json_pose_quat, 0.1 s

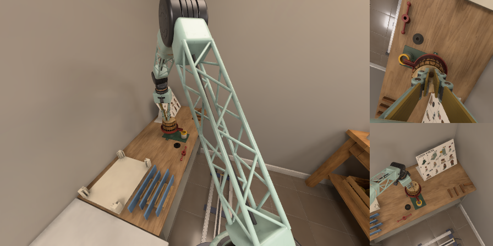R 927 24 1039, 7 -7 -99, 44 90 -3, 12. Base. Head -20 36. Camera 62 180 1601, 76 -28 -58, -34 -94 0
{"arm": {"position": [0.927, 0.024, 1.039], "rotation": [0.043, 0.226, 0.973, -0.028], "gripper": 0.012}, "base": [0.000, 0.000, 0.000], "head": [-0.351, 0.620]}

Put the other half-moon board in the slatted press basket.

{"arm": {"position": [0.927, 0.023, 1.035], "rotation": [0.045, 0.226, 0.973, -0.028], "gripper": 0.000}}
